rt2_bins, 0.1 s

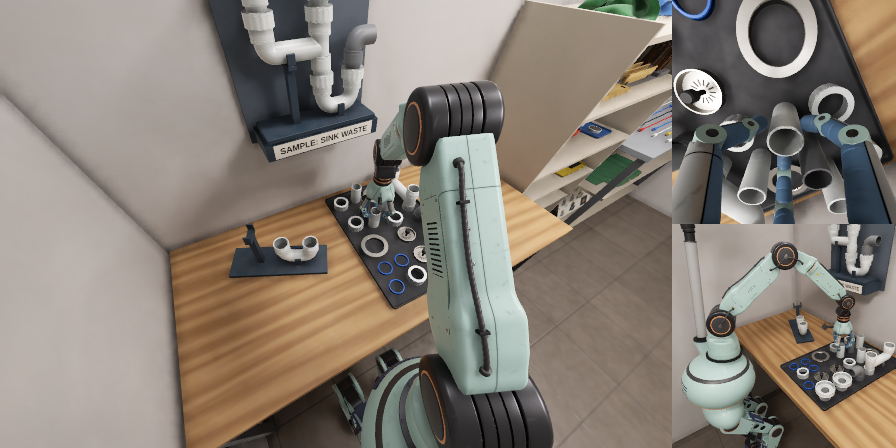R 480 -223 70, -1 1 -100, 92 38 0, 44, tips 0 -30 146, 26 15 146, -26 15 146. Base. Camera 42 174 708, 56 -30 -78, -47 -88 0

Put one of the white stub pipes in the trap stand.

0 128 128 128 128 128 128 193 128 129 128 127 127 128 129 127 128 128 128 128
